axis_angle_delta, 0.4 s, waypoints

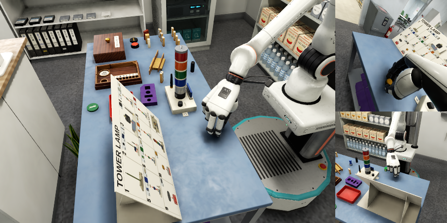R 533 121 22, 3 2 -100, 81 58 4, 20, tips 21 46 176, 34 87 178, 10 88 178, -14 59 80, -31 59 73. Base. Camera 862 634 710, -16 -68 -71, -97 24 -2

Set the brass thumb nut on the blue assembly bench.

position: 0.1 0.0 5.7; rotation: 0.59 0.47 -0.66 1.3; gripper: 4.8; thumb: 0.0 -1.6 0.0; index: 0.0 1.6 0.0; middle: -0.1 1.6 0.0; ring: 0.0 -0.2 0.8; little: 0.1 -0.3 0.8
base: 0.0 0.0 0.0
